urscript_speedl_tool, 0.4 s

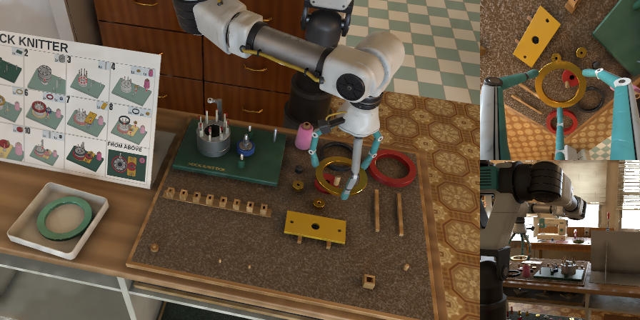R 248 701 632, 0 100 -1, 5 1 100, 105, tips 0 -57 199, 51 30 199, -53 31 199. Base. Camera 1583, 3 72 69, 100 -4 0

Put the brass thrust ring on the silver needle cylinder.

speedl(in_tool([0.213, 0.092, -0.057, -0.01, 0.00, -0.28]), a=5)
rq_move(123)
set_thumb([0.000, 0.000, 0.000])
set_index([0.000, 0.000, 0.000])
set_middle([0.000, 0.000, 0.000])
set_base([0.000, 0.000, 0.000])
